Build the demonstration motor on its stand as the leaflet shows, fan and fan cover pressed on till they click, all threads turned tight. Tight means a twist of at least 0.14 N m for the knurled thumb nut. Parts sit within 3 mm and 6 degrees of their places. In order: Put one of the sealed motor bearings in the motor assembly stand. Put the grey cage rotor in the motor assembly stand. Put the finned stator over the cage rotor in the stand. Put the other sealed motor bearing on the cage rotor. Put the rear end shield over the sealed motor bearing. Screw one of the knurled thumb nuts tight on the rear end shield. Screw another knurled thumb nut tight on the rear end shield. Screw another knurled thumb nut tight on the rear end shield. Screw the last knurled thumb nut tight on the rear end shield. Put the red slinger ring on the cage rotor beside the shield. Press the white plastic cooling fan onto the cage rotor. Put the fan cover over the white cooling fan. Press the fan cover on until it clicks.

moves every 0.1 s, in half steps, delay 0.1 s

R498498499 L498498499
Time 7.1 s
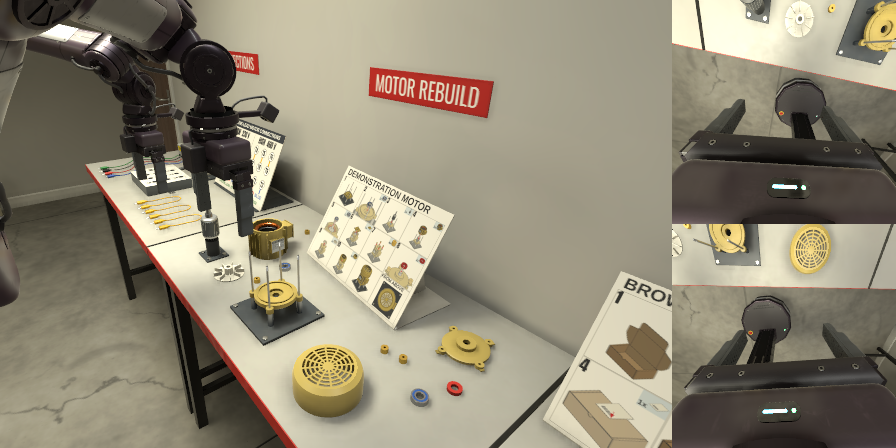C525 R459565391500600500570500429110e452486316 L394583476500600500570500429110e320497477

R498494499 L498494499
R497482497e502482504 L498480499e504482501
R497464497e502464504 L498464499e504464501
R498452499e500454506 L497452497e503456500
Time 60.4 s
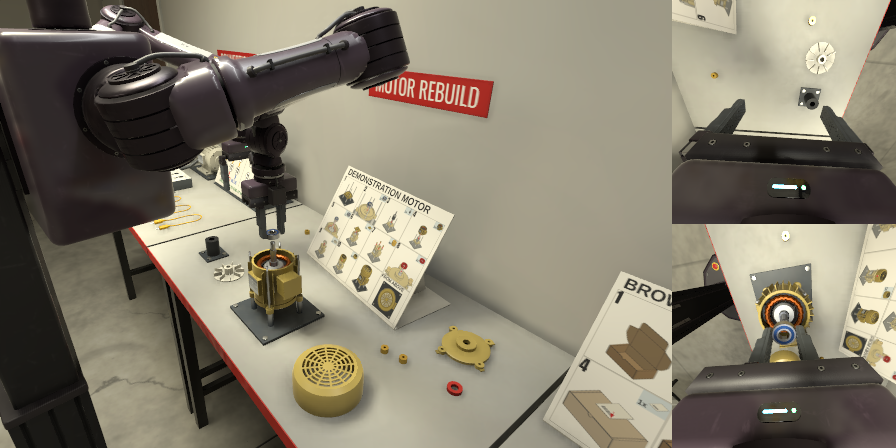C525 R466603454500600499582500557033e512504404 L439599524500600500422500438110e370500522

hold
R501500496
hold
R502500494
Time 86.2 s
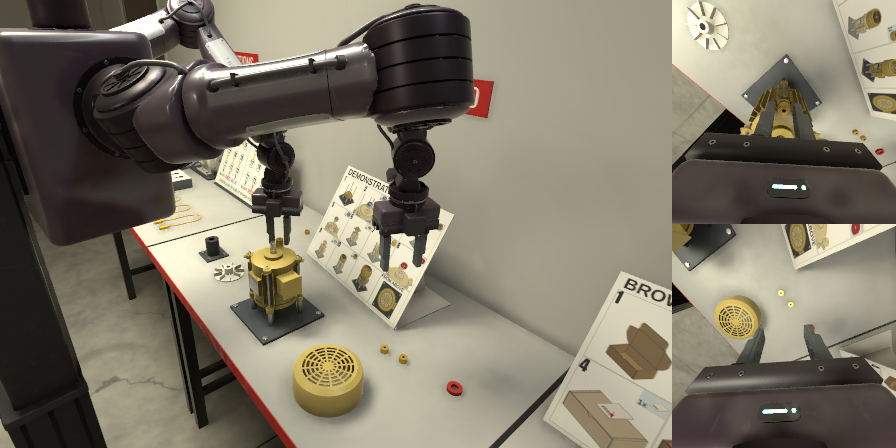C525 R533600417500600500596500527056e518506348 L469615468500600500600500501025e420496498

L497498500501384498500
L497500500500384500500
L497500500500384500500
L497498500501386498500e497532513
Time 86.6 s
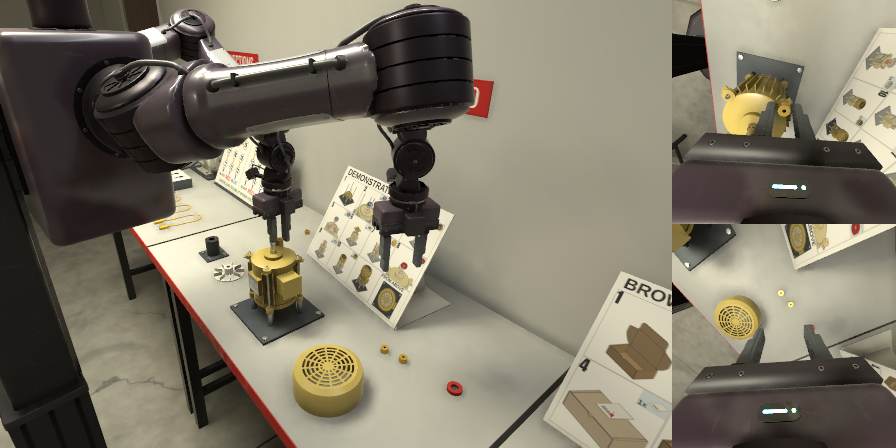C525 R533600416500600500596500527056e518506348 L469615468500600500554500584025e417506505

L497498500501386498500
L497500497500386500500
L497500500500384500500
L497498500500384500500e496530507
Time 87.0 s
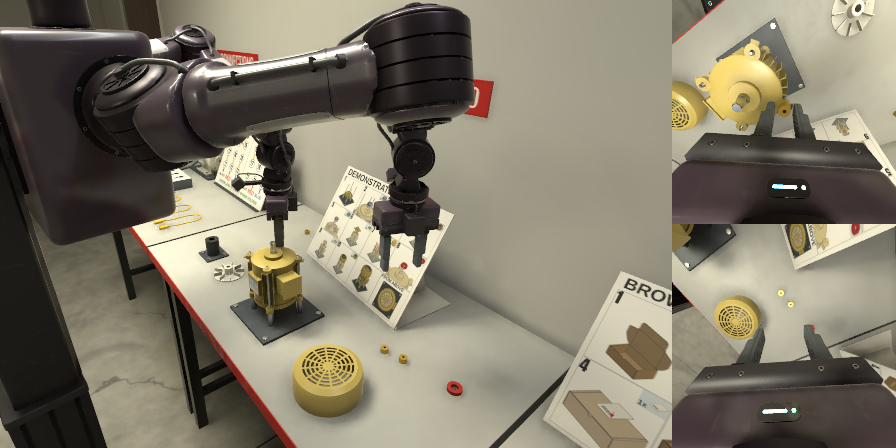C525 R533600417500600500596500527056e518506348 L469615468500600500480500598025e416511507

L497498500500386500500
L498500499501386498500e499518504
L497500500501384498500e501504498
L496498499500384500500e503500497
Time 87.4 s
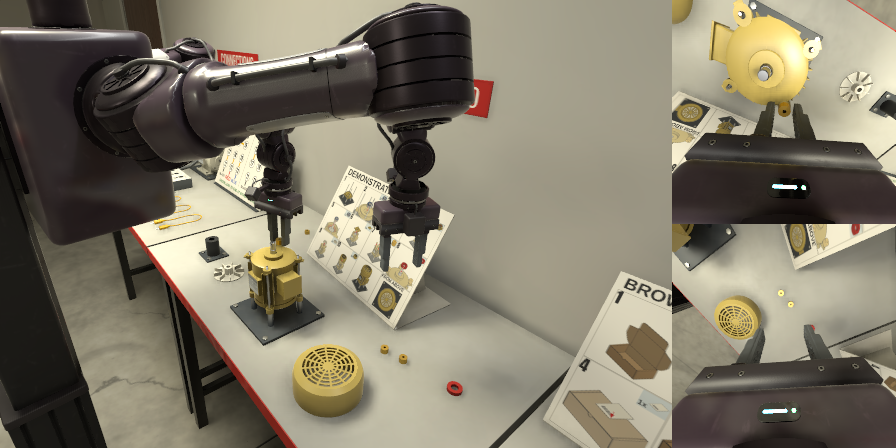C525 R533600417500600500596500527056e518505348 L469615468500600500411500546025e415517509

L496498499500384500500e501504498
L498498499500384500500e504494498
L497500500500386500500e503500500
L497498500500386500500e503498497
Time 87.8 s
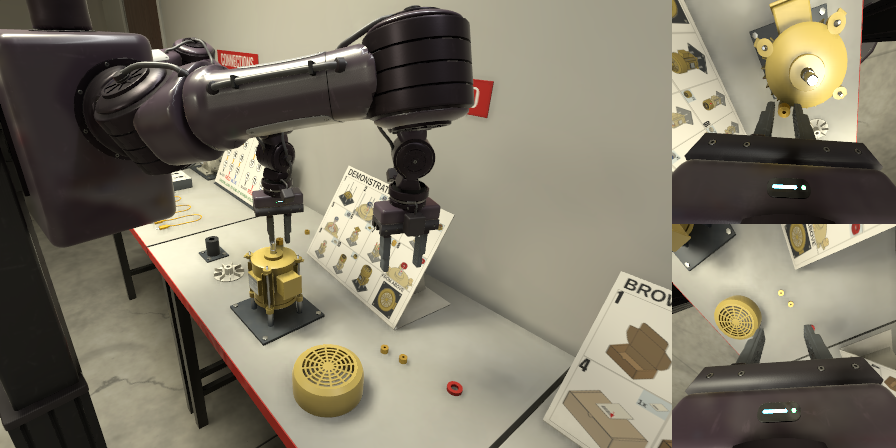C525 R533600416500600500596500527056e518506348 L469615468500600500408500460025e415516509

L496500499500384500500e501506498
L498498499501384498500e501498498
L497498500501384498500e501504498
Re502494507 L496498499500386500500
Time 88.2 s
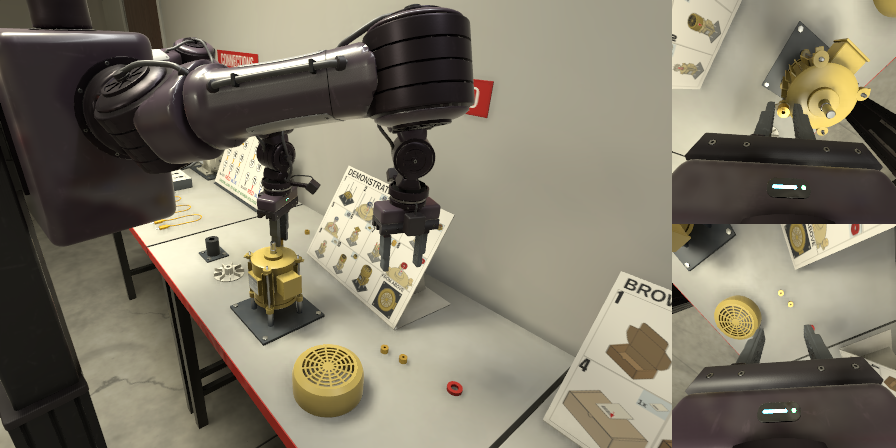C525 R533600417500600500596500527056e518506348 L469615468500600501473501404025e415516509

L497498500498394499500
L496500502500434500500
L496500502500476500500
L498498499
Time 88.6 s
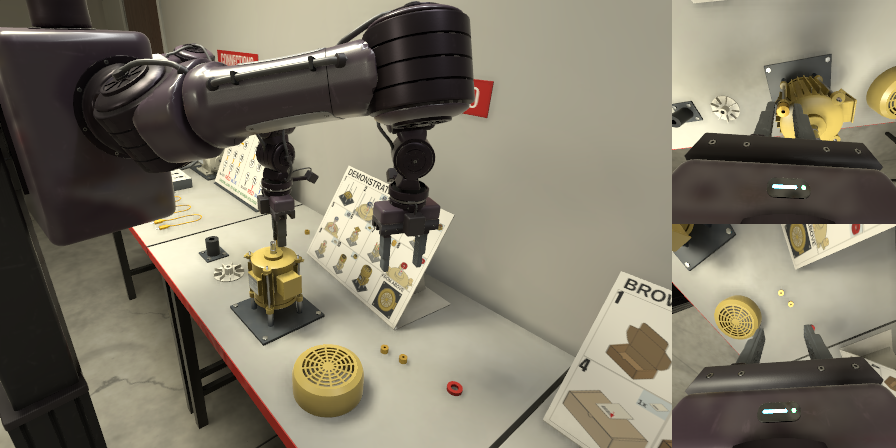C525 R533600417500600500596500527056e518505348 L469615468500600500543501410025e414520510

hold
hold
hold
L494500500
L494500500500500500474
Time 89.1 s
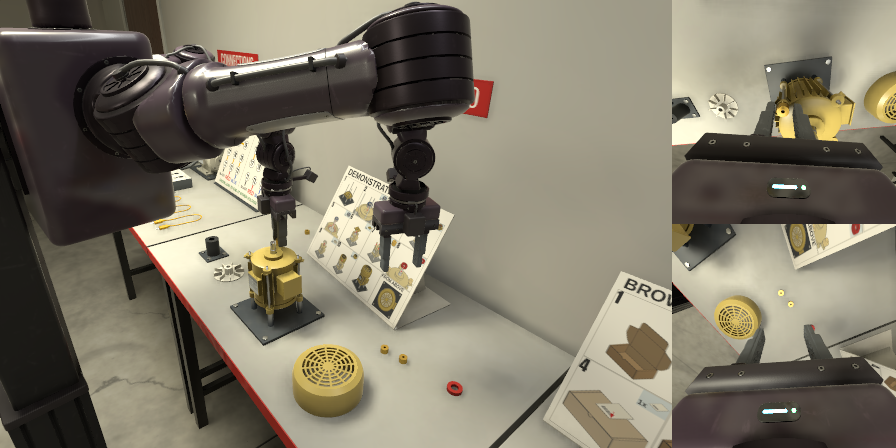C525 R533600416500600500596500527056e518505348 L469615468500600500545500411025e414521510

hold
L497500500
hold
hold
